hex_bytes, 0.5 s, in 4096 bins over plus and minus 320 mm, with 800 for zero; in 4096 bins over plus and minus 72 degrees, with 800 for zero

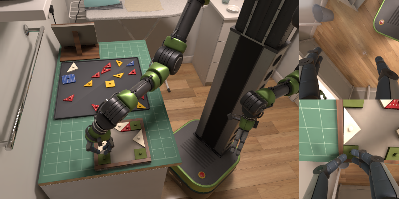R -156 799 463, 0 100 0, 95 0 31, 10, tips 0 -14 146, 12 13 147, -12 13 147. L 439 850 538, -12 90 -42, 55 41 73, 126, tips 0 75 145, 12 -74 147, -12 -74 147. Base. Camera 870, 3 73 68, 100 -5 0

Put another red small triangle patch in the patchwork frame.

AFA70E7DC802802967EAE800800800800800800800800800800800800800800800000800800800800800800800800800800800800
